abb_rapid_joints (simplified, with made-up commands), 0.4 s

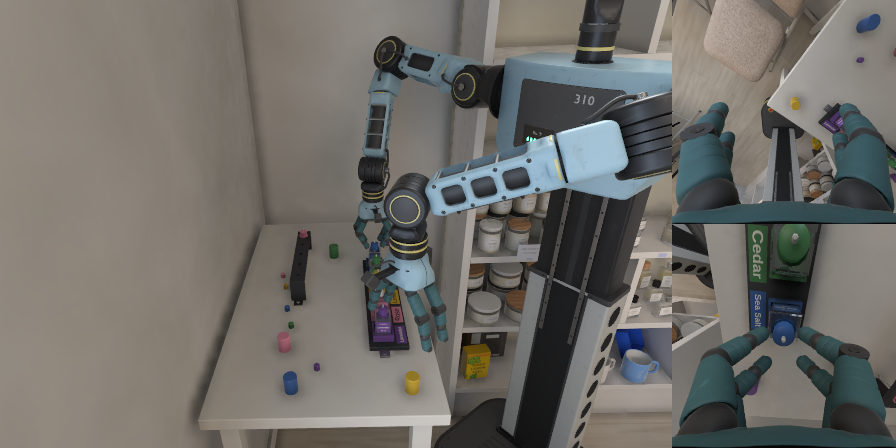R joints 8 104 -69 121 -115 33 -114, 216 -442 92, -1 0 -100, 86 -51 -1, 29, tips 19 -23 131, 19 22 131, -19 22 131, -19 -22 131. L joints 101 3 -120 68 -68 67 -33, 520 0 242, 0 0 -100, 0 -100 0, 112, tips 19 66 131, 19 -66 131, -19 -66 131, -19 66 131. Torso joints 896. Base. Camera 958 430 741, -51 -73 -46, -81 59 -4
T_ROB_R: MoveAbsJ [8.5,104.1,-68.6,121.4,-115.2,32.9,-114.4], v10, fine, tool0;
T_ROB_R: g_MoveTo 29.0;
T_ROB_R: Set_thumb [18.8,-23.0,131.4];
T_ROB_R: Set_index [18.6,22.2,131.0];
T_ROB_R: Set_middle [-18.6,22.3,131.2];
T_ROB_R: Set_ring [-18.6,-22.3,131.1];
T_ROB_L: MoveAbsJ [100.6,3.4,-120.3,68.3,-67.6,67.4,-32.5], v10, fine, tool0;
T_ROB_L: g_MoveTo 111.7;
T_ROB_L: Set_thumb [18.6,66.1,131.0];
T_ROB_L: Set_index [18.6,-66.1,131.0];
T_ROB_L: Set_middle [-18.6,-66.1,131.0];
T_ROB_L: Set_ring [-18.6,66.1,131.0];
Set_torso [895.6];
Set_base [0.0,0.0,0.0];

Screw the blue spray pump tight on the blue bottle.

T_ROB_R: MoveAbsJ [8.4,104.3,-69.1,121.5,-115.8,31.8,-114.0], v10, fine, tool0;
T_ROB_R: g_MoveTo 3.2;
T_ROB_R: Set_thumb [18.8,-16.7,129.4];
T_ROB_R: Set_index [18.6,14.4,129.0];
T_ROB_R: Set_middle [-18.6,13.4,129.2];
T_ROB_R: Set_ring [-18.6,-14.4,129.1];
Set_base [0.0,-0.1,0.0];
